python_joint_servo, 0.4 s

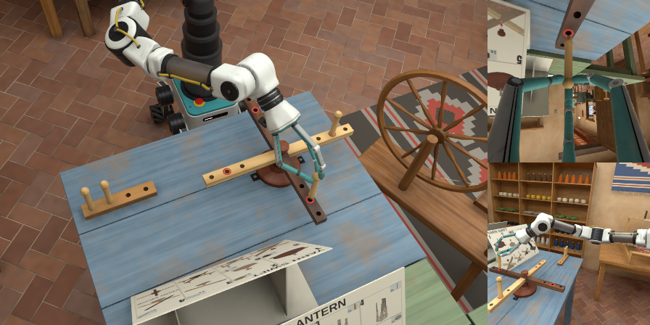R joints 81 24 -61 65 -126 53 136, 881 -16 196, 74 30 -60, -5 92 40, 16, tips 0 -15 198, 11 7 198, -12 7 198. Torso joints 273. Base. Camera 1384 -469 1187, -50 25 -83, 38 92 5
arm.servo_j([1.421, 0.412, -1.067, 1.141, -2.195, 0.932, 2.375])
arm.gripper.move(0.016)
arm.move_thumb(0.000, -0.015, 0.198)
arm.move_index(0.011, 0.007, 0.198)
arm.move_middle(-0.012, 0.007, 0.198)
torso.move(0.273)
base.move(0.000, 0.000, 0.000)

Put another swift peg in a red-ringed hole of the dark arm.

arm.servo_j([1.402, 0.419, -1.089, 1.142, -2.199, 0.900, 2.385])
arm.gripper.move(0.001)
arm.move_thumb(0.000, -0.001, 0.193)
arm.move_index(-0.007, -0.004, 0.190)
arm.move_middle(0.006, -0.004, 0.191)
torso.move(0.274)
